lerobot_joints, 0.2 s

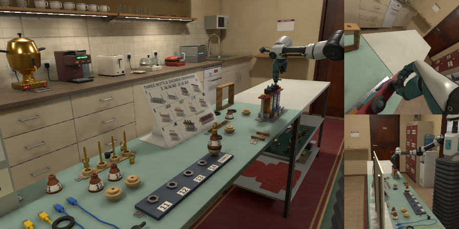R joints 31 49 44 9 -67 60, 388 -767 206, 0 0 -100, 8 -100 0, 19, tips 16 29 124, 23 63 125, 6 64 125, -10 42 56, -22 42 51. Torso joints 459. Base. Camera 348 835 459, 39 -87 -29, -92 -40 -3
{"j1.pos": 31.5, "j2.pos": 49.5, "j3.pos": 44.5, "j4.pos": 8.9, "j5.pos": -66.8, "j6.pos": 59.7, "grip.pos": 20, "thumb_x.pos": 15.6, "thumb_y.pos": 29.4, "thumb_z.pos": 124.0, "index_x.pos": 23.5, "index_y.pos": 63.2, "index_z.pos": 125.3, "middle_x.pos": 6.0, "middle_y.pos": 63.5, "middle_z.pos": 125.2, "ring_x.pos": -10.4, "ring_y.pos": 42.3, "ring_z.pos": 55.8, "little_x.pos": -22.0, "little_y.pos": 41.9, "little_z.pos": 50.8, "t1.pos": 459.0, "forward.pos": 0.0, "left.pos": 0.0, "turn_left.pos": 0.0}

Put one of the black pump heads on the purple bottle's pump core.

{"j1.pos": 31.9, "j2.pos": 49.0, "j3.pos": 43.5, "j4.pos": 8.2, "j5.pos": -66.4, "j6.pos": 60.2, "grip.pos": 5, "thumb_x.pos": 16.6, "thumb_y.pos": 35.4, "thumb_z.pos": 123.0, "index_x.pos": 22.6, "index_y.pos": 59.1, "index_z.pos": 124.3, "middle_x.pos": 6.0, "middle_y.pos": 59.5, "middle_z.pos": 124.2, "ring_x.pos": -10.4, "ring_y.pos": 43.3, "ring_z.pos": 55.8, "little_x.pos": -21.4, "little_y.pos": 41.5, "little_z.pos": 51.1, "t1.pos": 459.0, "forward.pos": 0.0, "left.pos": 0.0, "turn_left.pos": 0.0}
